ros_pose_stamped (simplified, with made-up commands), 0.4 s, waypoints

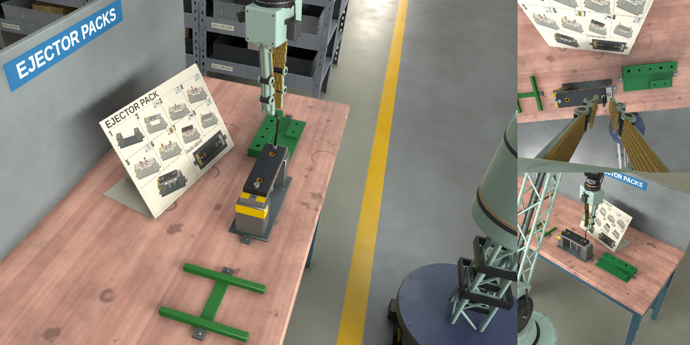R 224 -755 260, 2 7 -100, -97 25 0, 28. Camera 1184 -546 821, -76 -18 -63, -28 96 6
pose: {position: {x: 0.2239, y: -0.7547, z: 0.2598}, orientation: {x: -0.611, y: 0.791, z: 0.023, w: 0.028}}
gripper: {position: 0.0282}

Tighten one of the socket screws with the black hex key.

pose: {position: {x: 0.2236, y: -0.7543, z: 0.2569}, orientation: {x: -0.621, y: 0.783, z: 0.028, w: 0.032}}
gripper: {position: 0.0280}
